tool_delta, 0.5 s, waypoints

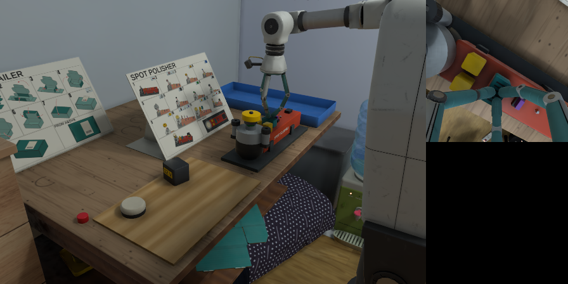R 196 433 1116, 0 100 0, 56 0 83, 6, tips 0 -10 199, 8 5 199, -9 5 199. Base. Camera 1297, 0 44 90, 100 0 0

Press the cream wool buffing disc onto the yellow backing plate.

R507455402500500500527t500485500i513507500m488508500 B500500500
